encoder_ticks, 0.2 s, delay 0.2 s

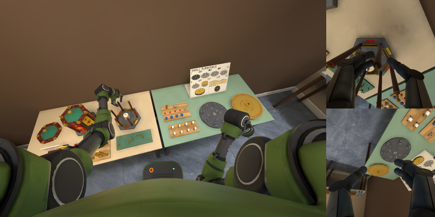R joints 28 -15 139 -47 -106 -85, 314 -452 1160, 30 -30 -91, 70 71 0, 61, tips 0 -40 145, 12 38 147, -12 38 147. L joints 17 31 52 32 -61 119, 669 355 968, -4 3 -100, 83 -55 -5, 28, tips 0 23 146, 12 -22 147, -12 -22 146. Torso joints 834. Base. Head -3 60. Camera 101 -3 1823, 50 -3 -87, -5 -100 0
2370,1872,3631,1509,843,1076,61,0,-40,145,12,38,147,-12,38,147,2244,2399,2643,2414,1350,3398,28,0,23,146,12,-22,147,-12,-22,146,834,0,0,2048,2013,2732

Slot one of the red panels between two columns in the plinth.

2370,1872,3631,1509,843,1076,61,0,-40,145,12,39,147,-12,39,147,2273,2326,2931,2369,1164,3543,22,0,19,144,12,-20,146,-12,-20,146,834,0,0,2048,2013,2732
